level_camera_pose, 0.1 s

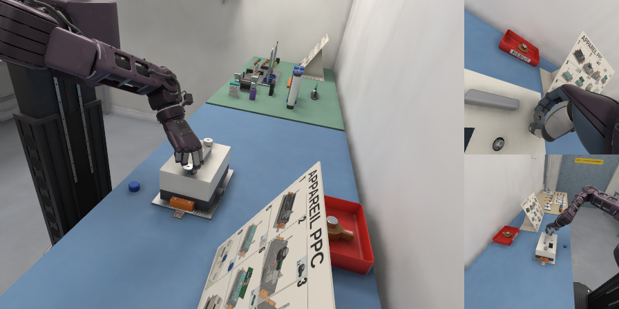R -63 385 579, 0 100 0, 71 0 -70, 19, tips 15 23 104, 20 54 105, 6 55 105, -8 36 48, -18 34 44. Base. Camera 1358, 6 50 86, 99 -11 0
R484596395500600500571500430019t500500500i500500500m500500500r500500500l500500500 B500500500

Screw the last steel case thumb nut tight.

R484596395500600500571500430028t500495500i500505500m500505500r501499501l501499500
